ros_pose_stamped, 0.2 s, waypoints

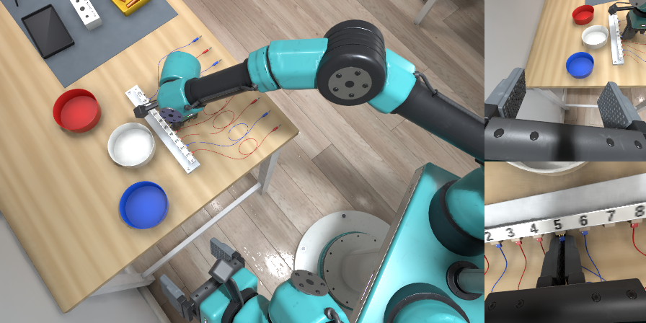R 789 -13 21, 9 24 -97, 93 -37 0, 5. L 517 275 305, 90 -13 -42, -33 -85 -42, 94. Camera 447 235 927, 14 -24 -96, -87 -49 0
right_pose: {position: {x: 0.7889, y: -0.0130, z: 0.0207}, orientation: {x: -0.821, y: -0.556, z: -0.107, w: 0.074}}
right_gripper: {position: 0.0048}
left_pose: {position: {x: 0.5169, y: 0.2749, z: 0.3047}, orientation: {x: -0.802, y: 0.263, z: -0.529, w: 0.091}}
left_gripper: {position: 0.0940}

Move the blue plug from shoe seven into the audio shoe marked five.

right_pose: {position: {x: 0.7917, y: -0.0077, z: 0.0207}, orientation: {x: -0.821, y: -0.555, z: -0.110, w: 0.073}}
right_gripper: {position: 0.0000}
left_pose: {position: {x: 0.5169, y: 0.2752, z: 0.3046}, orientation: {x: -0.802, y: 0.263, z: -0.529, w: 0.091}}
